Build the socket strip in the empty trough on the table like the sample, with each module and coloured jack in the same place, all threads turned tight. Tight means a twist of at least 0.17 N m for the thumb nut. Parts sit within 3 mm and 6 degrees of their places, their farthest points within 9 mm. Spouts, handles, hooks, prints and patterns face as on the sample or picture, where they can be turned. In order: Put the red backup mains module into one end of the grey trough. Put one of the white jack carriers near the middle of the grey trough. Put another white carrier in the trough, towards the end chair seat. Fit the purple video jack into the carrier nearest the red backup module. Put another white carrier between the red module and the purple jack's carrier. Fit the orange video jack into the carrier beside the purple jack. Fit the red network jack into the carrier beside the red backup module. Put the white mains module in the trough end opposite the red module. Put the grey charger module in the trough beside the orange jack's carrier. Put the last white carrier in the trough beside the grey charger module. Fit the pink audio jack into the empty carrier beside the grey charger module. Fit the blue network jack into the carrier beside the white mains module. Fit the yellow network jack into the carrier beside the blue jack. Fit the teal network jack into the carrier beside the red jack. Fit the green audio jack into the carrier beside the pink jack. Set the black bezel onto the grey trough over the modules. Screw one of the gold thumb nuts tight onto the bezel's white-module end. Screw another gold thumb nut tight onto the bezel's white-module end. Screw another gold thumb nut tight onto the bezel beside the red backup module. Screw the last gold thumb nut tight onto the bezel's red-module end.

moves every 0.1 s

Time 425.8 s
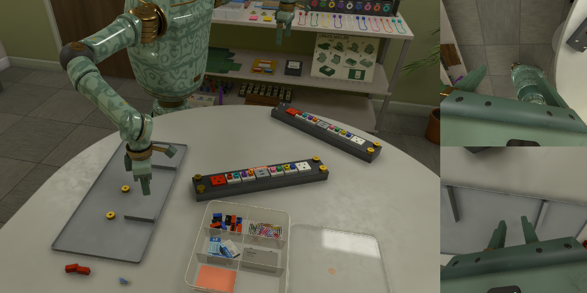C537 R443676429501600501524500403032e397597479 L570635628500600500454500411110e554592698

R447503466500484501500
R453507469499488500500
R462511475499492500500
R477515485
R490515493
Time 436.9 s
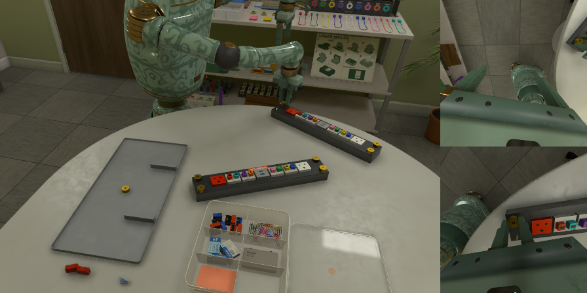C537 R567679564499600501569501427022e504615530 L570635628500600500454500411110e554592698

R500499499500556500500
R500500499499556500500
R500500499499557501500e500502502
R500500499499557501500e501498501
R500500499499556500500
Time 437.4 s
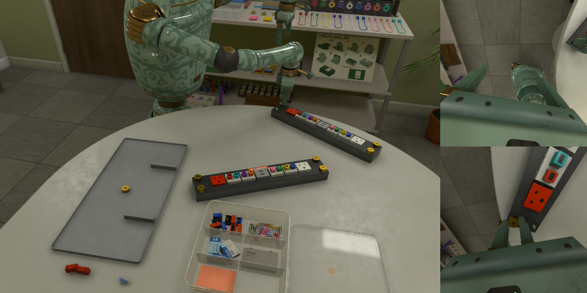C537 R567679564499600501471501404022e504617530 L570635628500600500454500411110e554592698

R500500499499556500500e500500500
R500500499499556500500
R500500499499556501500e500498501
R500500499499556501500
R500500499499557501500e501499502
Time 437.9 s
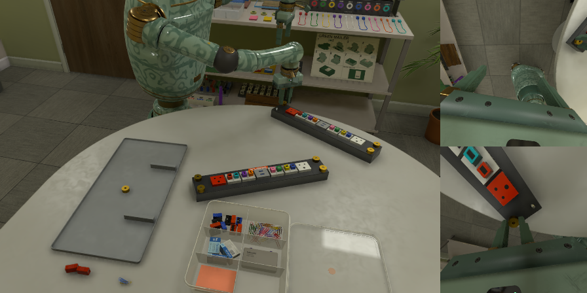C537 R567679564500600502403500477022e503618530 L570635628500600500454500411110e554592698

R500500499499557501500
R500500499499556501500e501499501
R500500499499556501500e501496500
R500500499499555501500
R500500499499548501500
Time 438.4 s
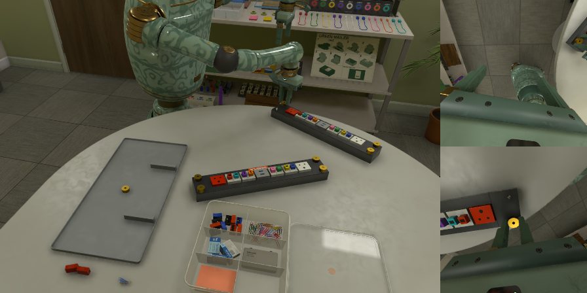C537 R567679564500600501431499573022e504618530 L570635628500600500454500411110e554592698

R500500499500538500500
R500499499500522500500
R500499499500508500500
hold
hold
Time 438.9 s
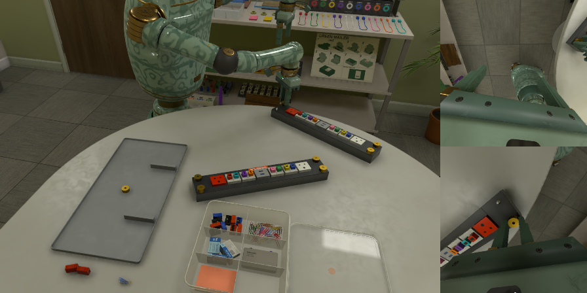C537 R567679564499600501462499593022e503619530 L570635628500600500454500411110e554592698

R499500500500486500513
R499500500500470500500
R499499500500456500500
R499499500500448499500
R500499501501444499500
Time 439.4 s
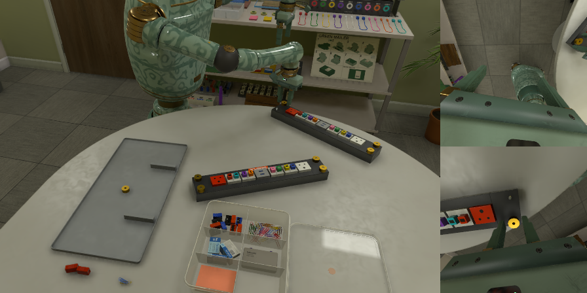C537 R567679564500600501417499556035e504616529 L570635628500600500454500411110e554592698

R500500501501444500500
R499499501500443500500
R499499500500444500500
R500499499501444500500
R500500500501444499500
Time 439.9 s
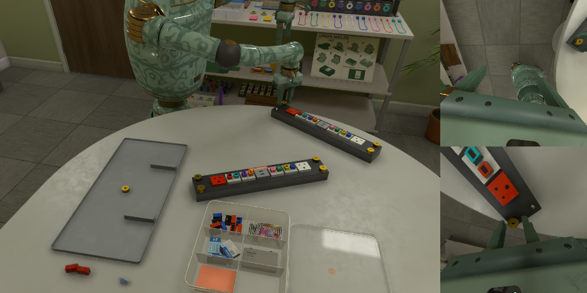C537 R567679564499600501410500456035e505612529 L570635628500600500454500411110e554592698

R500500500501444499500
R499499500500444500500
R499499500500443500500
R500499500501443499500
R500499500501443499500
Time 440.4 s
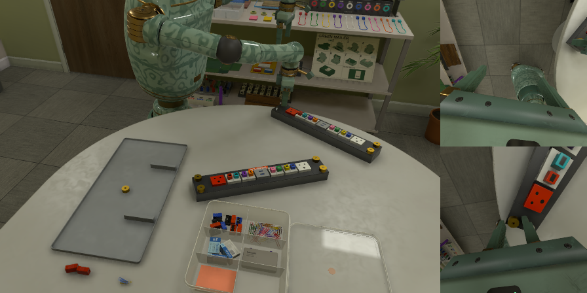C537 R567679564500600501495501400035e506608529 L570635628500600500454500411110e554592698

R499500500501444500500
R499500500500444500500
R500499500500444499500e500498500
R500499500501444500500
R499500500501444500500
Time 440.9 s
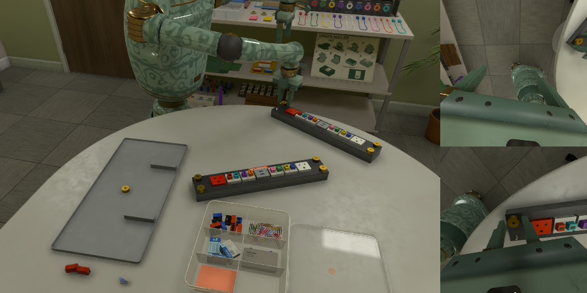C537 R567679564499600501584501445035e506606530 L570635628500600500454500411110e554591698

R500499500501443499500
R500499500501444499500
R499499500500444500500
R499500500500444500500
R500499500501444500500
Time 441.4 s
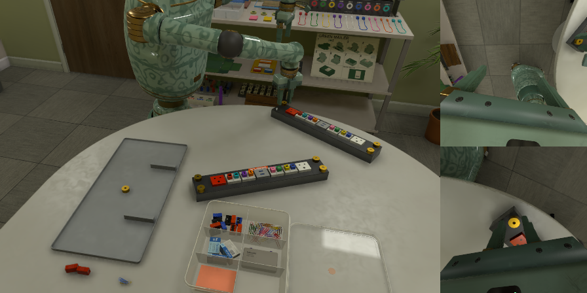C537 R567679564499600501589500546035e506604530 L570635628500600500454500411110e554591698

R500499500501445500500
R500499500500452499500
R499500500500462499500
R499500500500478500500
hold
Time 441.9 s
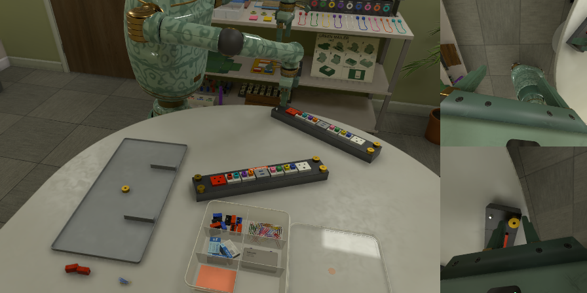C537 R567679564500600501532499595035e507602531 L570635628500600500454500411110e554591698

R500499500500499500500
hold
hold
R499500500500515500480
R499500501500532500500
R499500500500546501500
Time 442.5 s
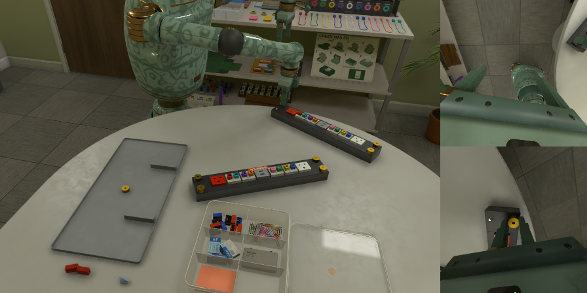C537 R567679564500600501552499586023e507602530 L570635628500600500454500411110e554591698

R499500500500555501500e499507499
R499500500499559501492
R499500500499560500500
R499500501499560500500
R499500501499560501500
